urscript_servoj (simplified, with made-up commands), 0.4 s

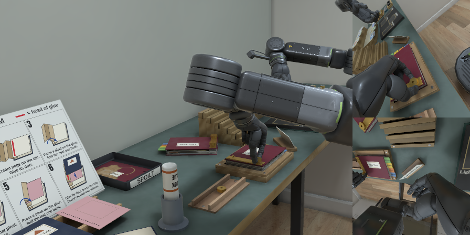R joints 101 62 -81 80 -44 111 -106, 417 -278 181, -69 71 -12, 17 0 -99, 26, tips 16 26 125, 21 67 126, 4 67 125, -12 68 121, -27 69 110. L joints 126 42 -119 123 114 -36 -22, 379 52 59, 1 0 -100, -3 100 0, 8, tips 16 -31 124, 15 -64 125, 7 -45 62, -10 -43 56, -22 -42 51. Torso joints 176. Base. Camera -93 1082 495, 57 -78 -26, -82 -57 -6
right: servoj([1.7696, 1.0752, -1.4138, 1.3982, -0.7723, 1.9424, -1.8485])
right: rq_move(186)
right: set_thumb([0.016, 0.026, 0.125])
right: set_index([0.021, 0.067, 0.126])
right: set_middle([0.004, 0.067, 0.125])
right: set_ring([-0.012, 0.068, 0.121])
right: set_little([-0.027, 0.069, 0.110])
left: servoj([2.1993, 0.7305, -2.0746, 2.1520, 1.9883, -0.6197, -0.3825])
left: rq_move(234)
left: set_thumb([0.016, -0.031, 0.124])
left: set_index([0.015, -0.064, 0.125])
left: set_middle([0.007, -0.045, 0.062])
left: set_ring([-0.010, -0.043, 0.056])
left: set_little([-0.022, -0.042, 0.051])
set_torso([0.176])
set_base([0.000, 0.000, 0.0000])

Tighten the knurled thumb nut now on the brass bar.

right: servoj([1.7700, 1.0765, -1.4131, 1.3997, -0.7715, 1.9429, -1.8482])
right: set_index([0.021, 0.067, 0.125])
right: set_ring([-0.012, 0.067, 0.121])
right: set_little([-0.027, 0.070, 0.110])
left: servoj([1.9125, 0.6122, -1.7538, 1.8515, 2.2862, -1.1870, -1.2444])
left: rq_move(255)
left: set_thumb([0.017, -0.049, 0.118])
left: set_index([0.018, -0.046, 0.119])
left: set_middle([0.007, -0.044, 0.063])
left: set_little([-0.021, -0.041, 0.051])
set_base([0.000, 0.000, -0.0002])
